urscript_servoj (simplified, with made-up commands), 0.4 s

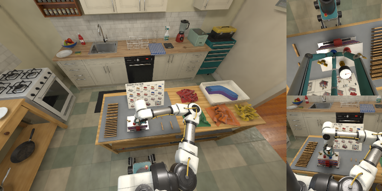R joints 95 34 -80 131 96 -95 47, 430 -22 148, 3 4 -100, 64 76 5, 8, tips 0 -11 199, 8 5 199, -10 5 199. Torso joints 343. Base. Camera 85 -16 1001, 60 -7 -79, -11 -99 0
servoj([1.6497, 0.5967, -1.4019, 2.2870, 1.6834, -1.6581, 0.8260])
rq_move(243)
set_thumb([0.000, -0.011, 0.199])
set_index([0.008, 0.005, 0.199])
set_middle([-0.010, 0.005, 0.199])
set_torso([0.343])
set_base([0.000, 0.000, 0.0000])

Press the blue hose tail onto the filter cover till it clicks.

servoj([1.6728, 0.5996, -1.4051, 2.2915, 1.7042, -1.6510, 0.8301])
rq_move(255)
set_thumb([0.000, -0.006, 0.198])
set_index([0.002, 0.001, 0.198])
set_middle([-0.003, 0.001, 0.198])
